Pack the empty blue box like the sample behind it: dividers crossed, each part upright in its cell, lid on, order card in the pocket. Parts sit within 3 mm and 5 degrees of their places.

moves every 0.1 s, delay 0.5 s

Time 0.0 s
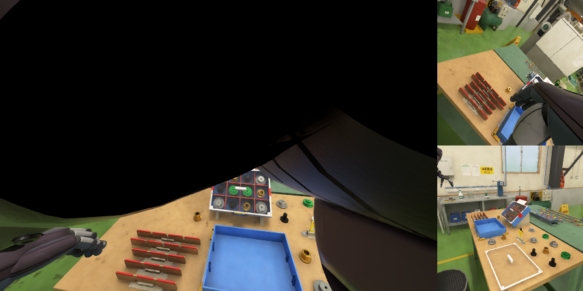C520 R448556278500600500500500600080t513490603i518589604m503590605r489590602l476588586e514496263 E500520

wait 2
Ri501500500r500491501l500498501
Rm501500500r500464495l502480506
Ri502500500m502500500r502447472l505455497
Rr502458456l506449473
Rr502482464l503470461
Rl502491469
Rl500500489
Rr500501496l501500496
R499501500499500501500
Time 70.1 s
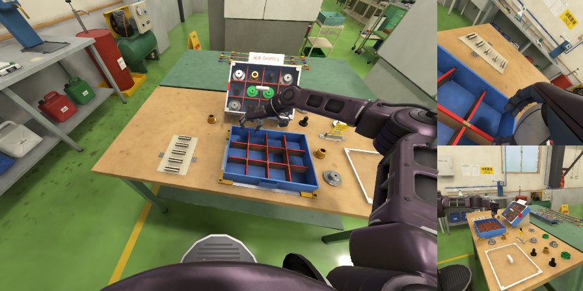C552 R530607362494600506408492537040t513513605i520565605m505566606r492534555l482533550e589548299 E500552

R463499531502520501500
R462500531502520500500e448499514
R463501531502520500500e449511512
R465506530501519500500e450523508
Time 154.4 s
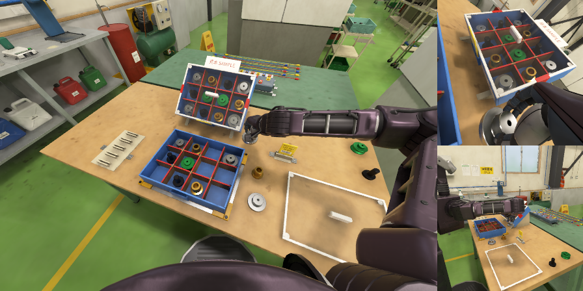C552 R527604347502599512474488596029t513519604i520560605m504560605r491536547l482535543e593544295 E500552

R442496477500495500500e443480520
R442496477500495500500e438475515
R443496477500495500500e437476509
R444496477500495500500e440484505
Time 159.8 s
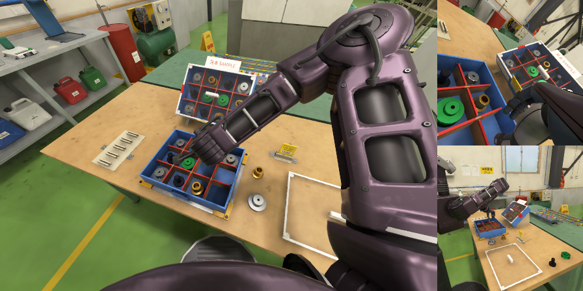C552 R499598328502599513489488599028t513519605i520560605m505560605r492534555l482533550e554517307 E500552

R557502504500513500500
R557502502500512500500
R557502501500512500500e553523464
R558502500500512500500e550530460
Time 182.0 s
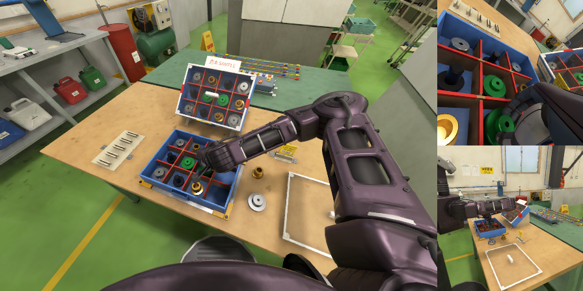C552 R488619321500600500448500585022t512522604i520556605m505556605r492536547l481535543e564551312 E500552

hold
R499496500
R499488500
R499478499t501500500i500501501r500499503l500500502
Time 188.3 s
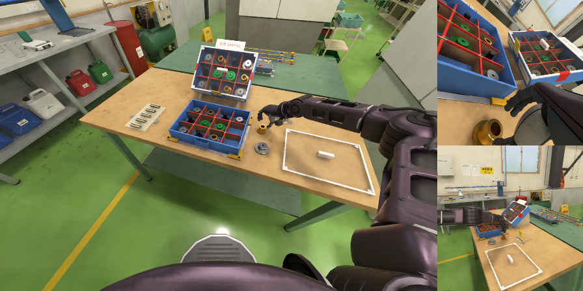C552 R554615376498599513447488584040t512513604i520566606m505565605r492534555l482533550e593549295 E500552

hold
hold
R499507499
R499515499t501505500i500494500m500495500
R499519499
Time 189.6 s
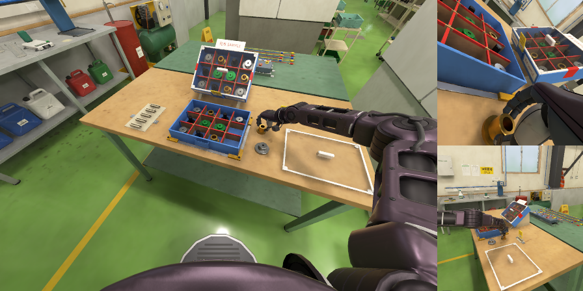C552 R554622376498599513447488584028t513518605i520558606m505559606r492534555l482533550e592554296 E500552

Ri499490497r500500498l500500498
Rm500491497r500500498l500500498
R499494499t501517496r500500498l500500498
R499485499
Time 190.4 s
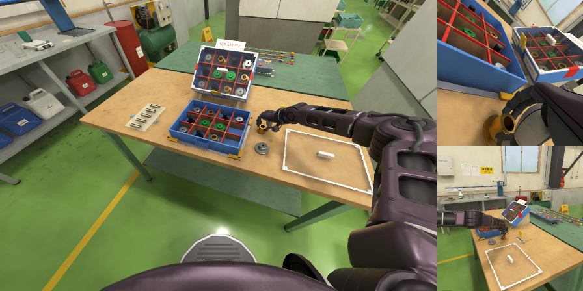C552 R554621376498599513447488584025t513519604i520556605m505558605r492534550l482533546e592553296 E500552

R457471491
R450483490500501500500
R448493490
R449498490500501500500r500501499
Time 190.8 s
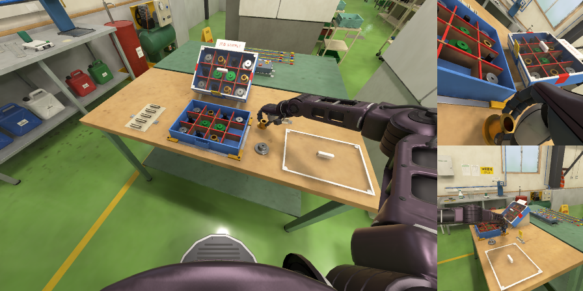C552 R551608376498599513447488584025t513519604i520556605m505558605r492534549l482534544e593545295 E500552

R458503492500501500500
R471508494
R484508496
hold
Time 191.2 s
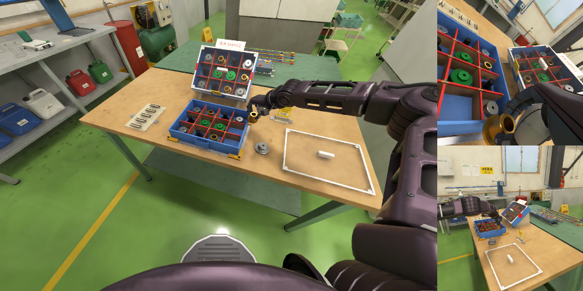C552 R531600372498599513448488584025t513519604i520556605m505558605r491535548l482535543e587537299 E500552

R498500498
hold
hold
R499509500
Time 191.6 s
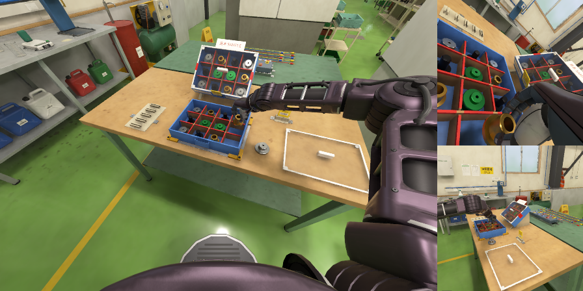C552 R521603371498599513449488585025t513519604i520556605m505558605r491535547l482535543e581539303 E500552

R499519501e496510504
R499529500e495516505
R499532499
R500528498
R499519499t500514497i499493498m500494498
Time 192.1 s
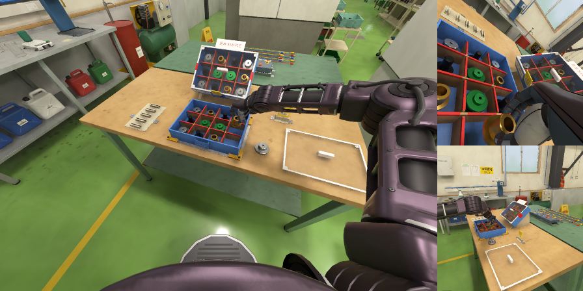C552 R521604371498599513449488585025t513519604i520556605m505558605r491535547l482535543e581540303 E500552

R499512499t500505499i500498499m500498499
R499509499t500499500i500501500m500501500
R499504499t500497500i500503500m500503500
Rt500496500i500504500m500504500
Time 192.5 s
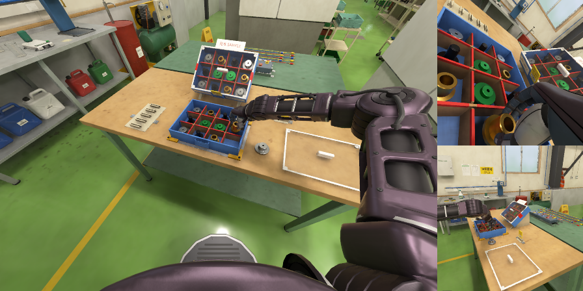C552 R521615371498599513449488585025t513519604i520556605m505558605r491535547l482535543e579547305 E500552

hold
Rt500499500i500504500r500500501l500500501
Rr500499503
Rl500498504
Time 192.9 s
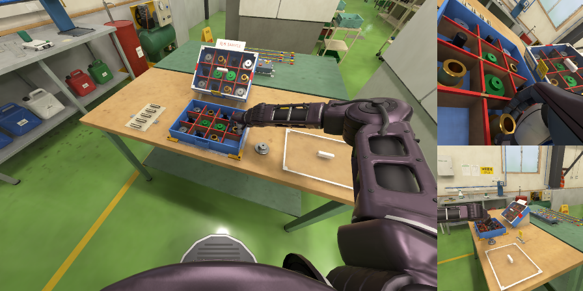C552 R521621371498599513449488585028t512518604i520558605m505559605r491535547l482535543e579550305 E500552

R499498499r500499505l500499503
R499490499
R500480498r500500504l500500501
R505467495500501500500r500500502l500500501
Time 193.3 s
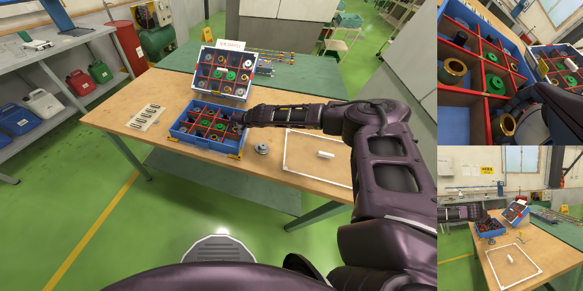C552 R521621371498599513449488585035t512515604i520563605m505563605r492535549l482535544e579550305 E500552

R512461489t500496500i500504500m500505500r500500502e516471488
R524469480l501500501
R534486471l501499502
R540502467
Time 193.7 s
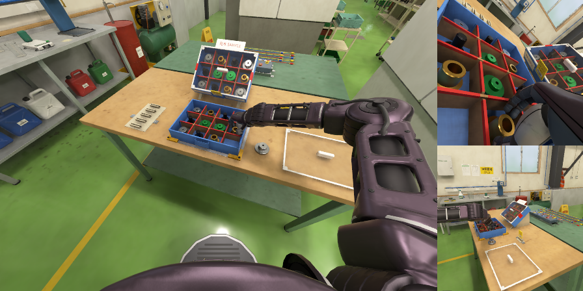C552 R521617371498599513449488585035t512515604i520563605m505563605r492534554l481534547e579548305 E500552

R541511466
R537516468499500499500
R532516472
R524515479
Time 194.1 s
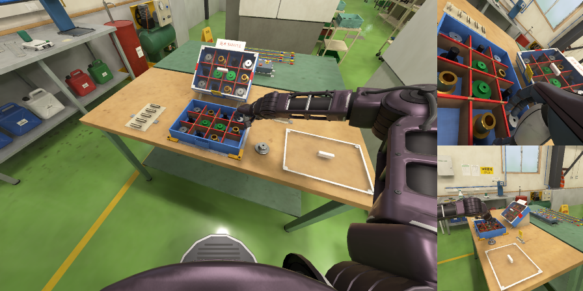C552 R532606363498599514449487585043t512512604i520567605m505568605r492534556l482533549e589540298 E500552

R515515486499501500500
R507510493
hold
hold
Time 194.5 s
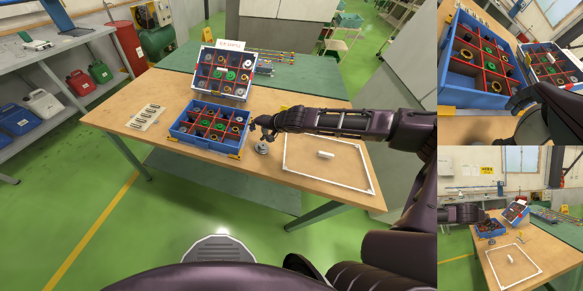C552 R545611352499599513449488585043t512511604i520567605m505568605r492534556l482533550e602544285 E500552

hold
hold
hold
R500500500
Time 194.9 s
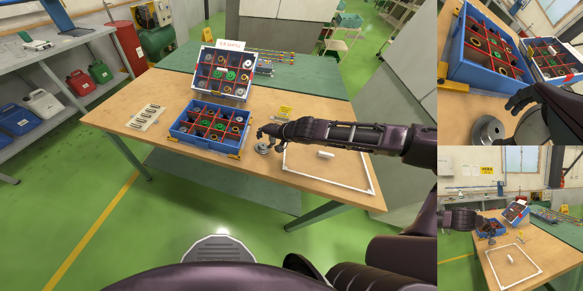C552 R549615348499599512450489586043t512511604i520567605m505568605r492534556l482533550e605546281 E500552

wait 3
R499507500
R500515500t500506500i500495500m500495500e498507504
R500519500e497508504
R499517500i500495500m500495500
R498511499t500504500i500495500m500495500
R499504499t500504500i500495500m501500500
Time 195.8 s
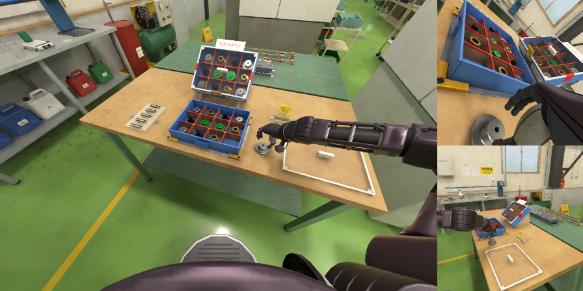C552 R549615348499599512450489586043t512511604i520567605m505568605r492534556l482533550e605547281 E500552

Rt501500500i500499500m500499500
Rt501508498i499497499m500495498r500500499
Rt502516496i499492498m500491497r500500497l500500498
Rl501500498
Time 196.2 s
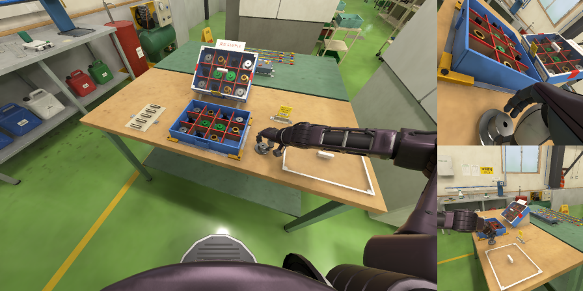C552 R549623349499599512450489586032t512517605i520562605m505562605r492534556l482533550e604550283 E500552

Rt501515497m500491498
Rr500500498l501500498
Rr500500498
R499494499i499492498r500500498l500500498
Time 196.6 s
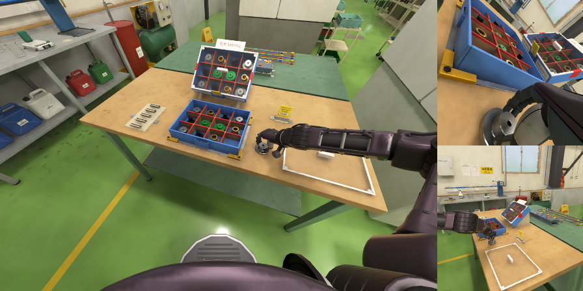C552 R549623349499599512450489586030t513518604i520560605m505562605r492534555l482533550e604550283 E500552

R499486499
R497473500t501517495i498492498m500491497r500500498l500500498
R493460500t501520494i498491498m500490496r500500498
R482454501t501522493i498490498m499489496r500500498l500501499
R469460502r500501498l500501499e490479511
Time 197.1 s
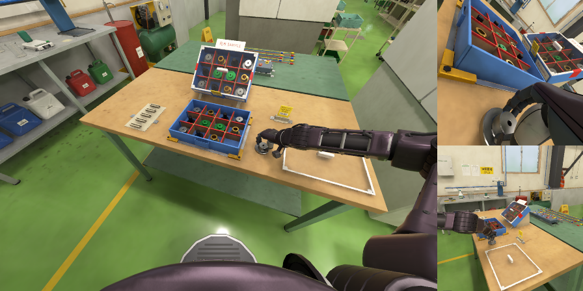C552 R549623348499599512450489586029t513518604i521560605m505561605r492534551l483533546e604550282 E500552

R457474504e480485523
R450488505l500501499e474494530
R448497505e470500532
R449501504e468503531
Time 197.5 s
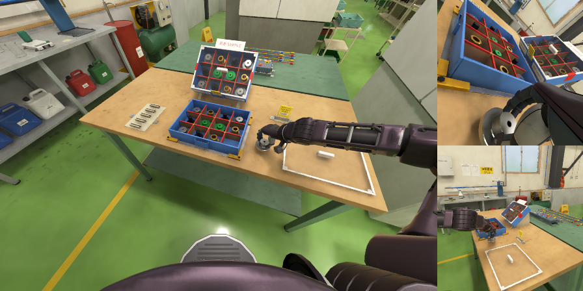C552 R548612349499599512450489586029t513519604i520559605m505561605r492533549l482533544e604543281 E500552

R456502503r500501499l500501500e471505526
R466500502e477504519
R479499501e485501511
Re494499504
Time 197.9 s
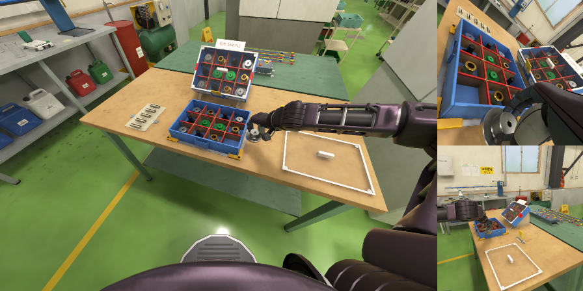C552 R529604351499599512450489586028t513519604i520559605m504561605r492534548l482534543e595540292 E500552

R497498499
hold
hold
R498508498
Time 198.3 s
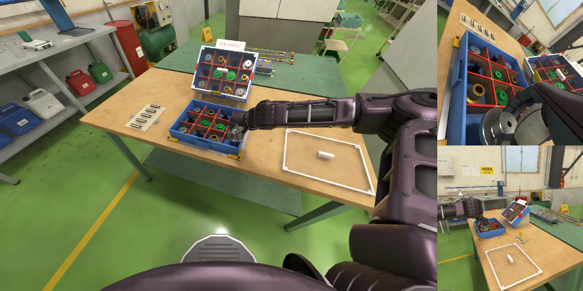C552 R516605352499599512450489586028t513519604i520559605m504561605r492535547l482535543e586541300 E500552

R498519498t500521493m501489496r499501500
R498529498
R499532499
R499526499
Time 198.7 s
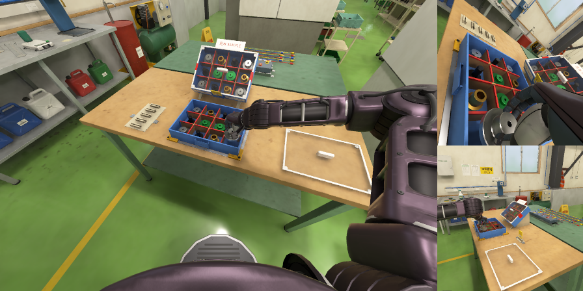C552 R515605352499599512450489586028t513519604i520559605m504561605r492535547l482535543e585541301 E500552

R499519498t500516496i499493498m500492497
R499512498t500506499i500498499m500497499
R499508499t500499500i500501500m500501500e498504501
R499503499t500497500i500503500m500503500
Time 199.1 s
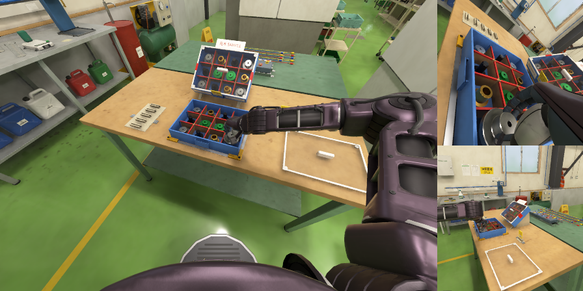C552 R514613352499599512450489586028t512519604i520559605m505561605r491536547l482535543e584548302 E500552

R499501499t500496500i500505500m500504500
hold
Rt501498500m500501500r500500501l500500501
Rr500498503l500498502
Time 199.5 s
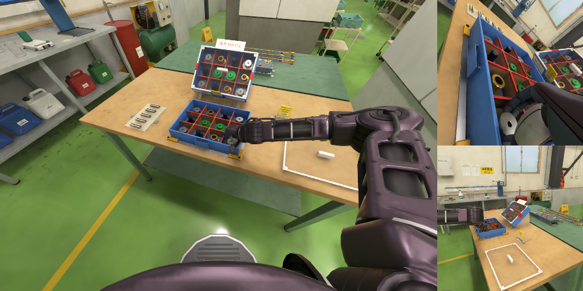C552 R514621352499599512450489586030t511518604i520559605m505562605r491536547l482535543e583553302 E500552

Rl500499502
R499494499r500498503l501498503
R499484499r501498503l501498503
R500470499
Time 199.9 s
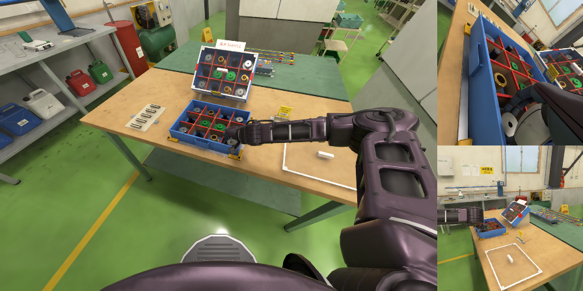C552 R514622352499599512450489586038t511514604i520564605m505566605r491536547l482535543e583553303 E500552

R501457499500499500500r500500502l500500501e506468495
R509451498500497499500l500500501
R522454496501495498500
R536467493501493498500t500488500i500513500m500512500r500500501l501500501
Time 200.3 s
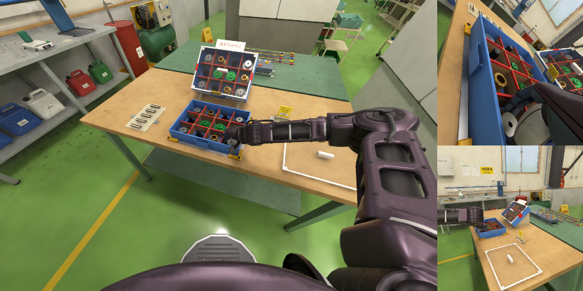C552 R514621352499599512450489586039t512513604i520565605m505565605r491533551l482533546e584552302 E500552

R547486491500491498500t500484500i500517500m500516500
R553500491500489497500r500501501l500500501
R554507491501489497500e532506464
R554509492501489496500r500501501e531515463
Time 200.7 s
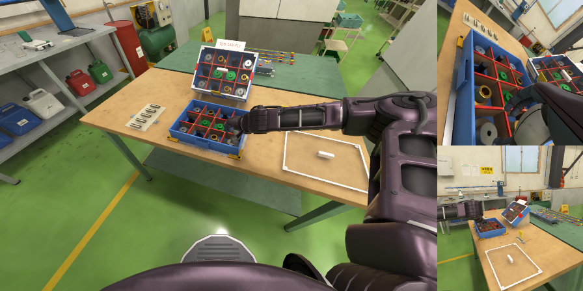C552 R517604352499599512448489585039t512513604i520565605m505565605r492533553l482532548e588538298 E500552

R554510491501489496500l500501501
R555510491501488496500
R554509491501488496500
R555509491501488496500
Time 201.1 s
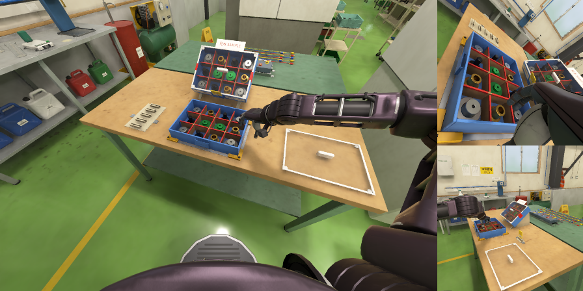C552 R536599349501599513437490577069t512499604i520581605m505580605r492533554l482532549e601536284 E500552

R554510490501488496500
R554510491501489497500
R554509491501489497500
R554509491501488496500
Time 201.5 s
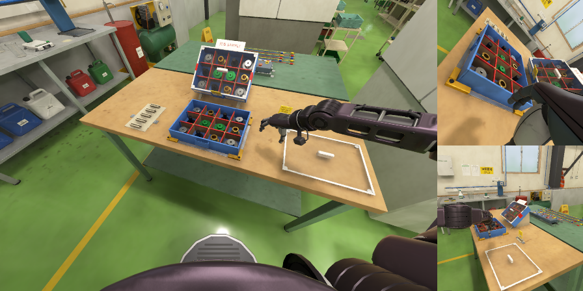C552 R557603346503599515426492567071t512497604i520581605m505581605r492534555l482533550e611543271 E500552

R555509491501488496500
R553510491500489496500
R551511492500489496500e499503506
R542512493501491497500e498501509
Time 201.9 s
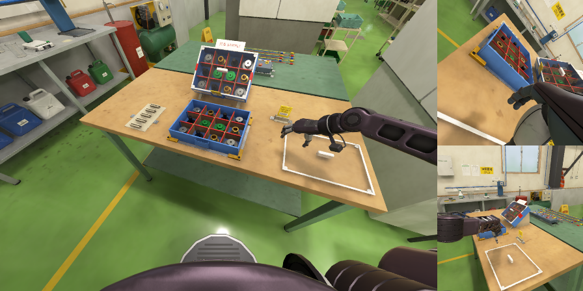C552 R582608342504598517416494553071t512497604i520581605m505581605r492534555l482533550e614548262 E500552

R530513496501494497500e496503510
R516510498501496498500
R506505499
R500501499
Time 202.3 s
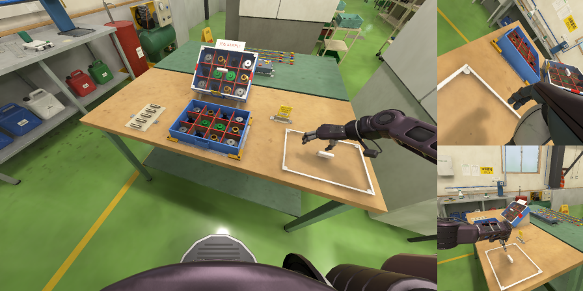C552 R604612338506598518408498540071t512497604i520581605m505581605r492534555l482533550e615550261 E500552

hold
hold
R499507500
R500514500t500507500i500494500m500494500
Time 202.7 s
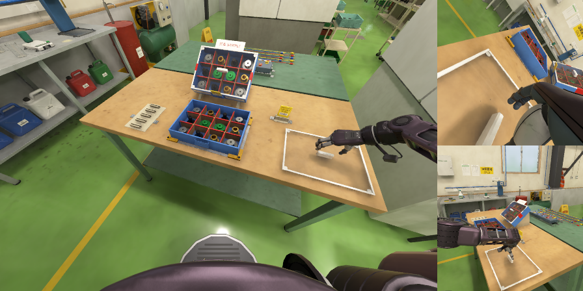C552 R612616337506598520406499534071t512497604i520581605m505581605r492534555l482533550e614552263 E500552

R500518500m500490500
R499517500t500506500i500494500m500495500
R499511500i500498500m500499500
Rt500507501i500497501m500498500l500500499
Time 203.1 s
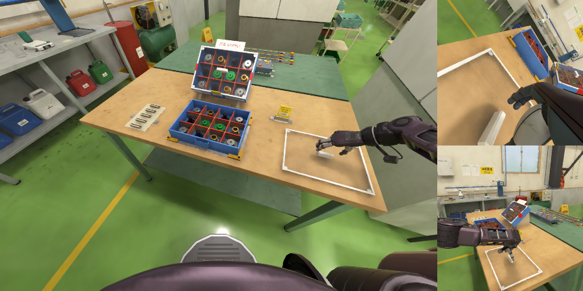C552 R612616337507598520406500534071t512497604i520581605m505581605r492534555l482533550e614552264 E500552

Rt501514500i499494500m500494499r500500498l500500498
Rt501521499i499490500m500490499l501500498
Ri499490500r500500498l501500498
Rt502520498i499489500m500489499r500500498l501501498
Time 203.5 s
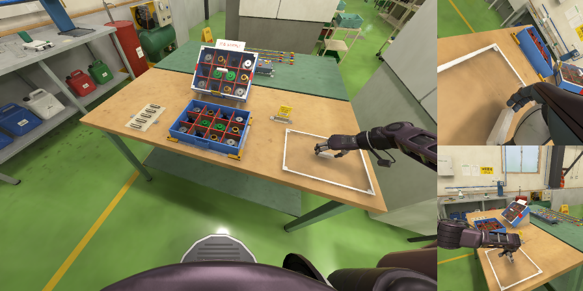C552 R612623337507598520406500534058t512504604i520575605m505575605r492534555l482533550e613554266 E500552

Rr500500498
Rr500500498l500500498
Rr500500498l500500498
R499494499
R498483499r500500498l500500498
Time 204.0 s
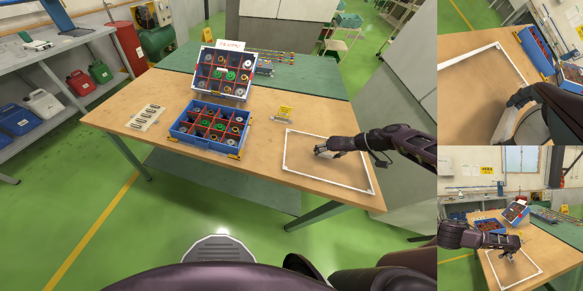C552 R613624337507598520406500534055t512506605i520573605m505574605r492534552l483534547e613554266 E500552

R493469502500500500500
R483457505
R470457509t500520497r500501499l500501499
R457469514
R447482518
R443491520t499520498r499501499
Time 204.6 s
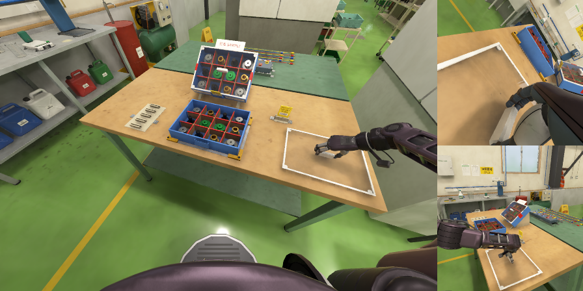C552 R612620337507598520406500534054t513506605i520573605m505574606r492534549l482534544e613552264 E500552

R443495520e489490523
R442497519e487488528
R443496519e485488528
R442496519
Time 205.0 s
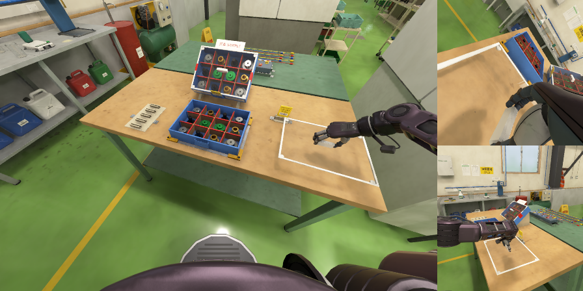C552 R597606343507598519406500534054t513506604i520573606m505574606r492535548l482535543e613549265 E500552

R443496519
R443497519
R443497519e473493533
R443496519e469492534
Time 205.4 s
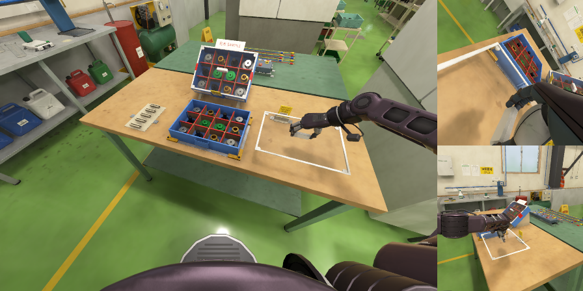C552 R575605351507598519406500534055t512506604i520573606m505574606r491535547l482535543e609545275 E500552

R443496519e466490532
R443496519e463492531
R443496519e460495530
R443496519e457496528
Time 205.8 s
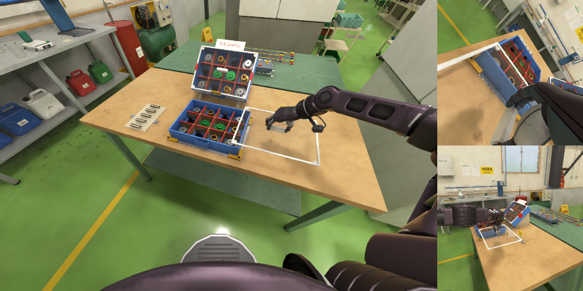C552 R553604359507598519406500534055t512506605i520573606m505573606r491535547l482535543e599542288 E500552

R443496518
R443496518
R444497518
R446498518
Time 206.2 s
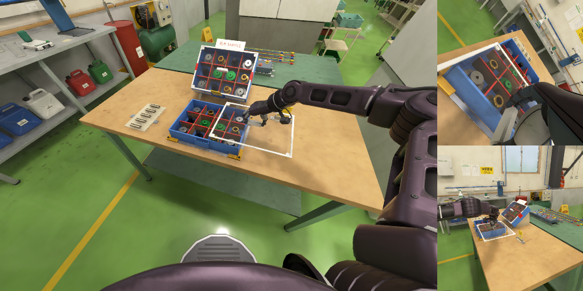C552 R533603366507598519406500534054t512506605i520573606m505573606r491535547l482535543e585539301 E500552

R453500516e453509513
R466504511
R480504506
hold
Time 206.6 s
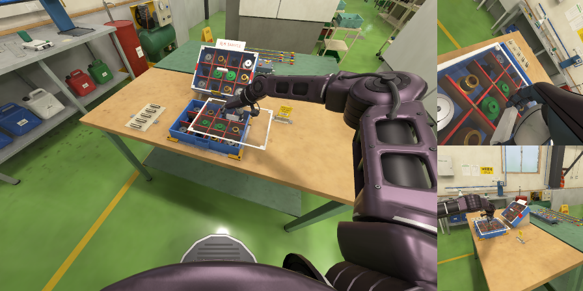C552 R508602375507598519406500534054t512506605i520573606m505573606r491535547l482535543e566540310 E500552

hold
R500499499t502521498r500501499
hold
hold
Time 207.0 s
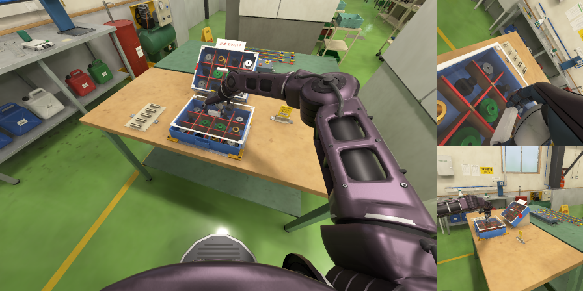C552 R495603380507598519406500534054t512506605i520573606m505574606r491535547l482535543e552543314 E500552

R500502498
R500506498501500501500
R500508498
R499506499
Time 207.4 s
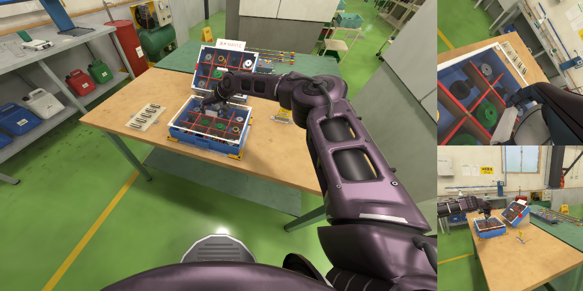C552 R494604380507598520406500534054t512506605i520573606m505574606r491536547l482535543e551544314 E500552

R499503499
hold
hold
Rt500520497
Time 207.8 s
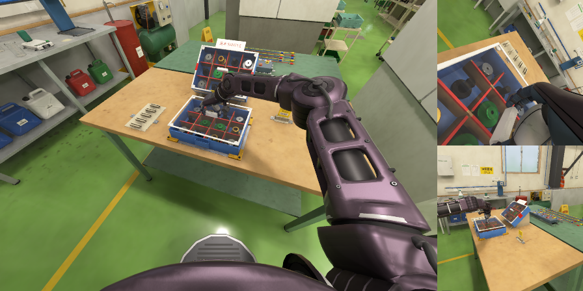C552 R494606380506598520406499534054t513506605i520573606m505573606r491536547l482535543e552545314 E500552

hold
hold
hold
R499498498
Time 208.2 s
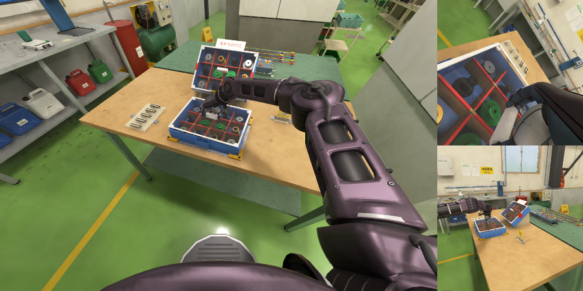C552 R494608380506598520406499534054t513506605i520573606m505573606r491536547l482535543e552546314 E500552

Rt499519499i499491500m500491499
Rt499517499
Rt499516499i499492500m500492499
Rt500519498i499491499m500491498
Rt501520498i499490499m500490498
R499500498t501521498
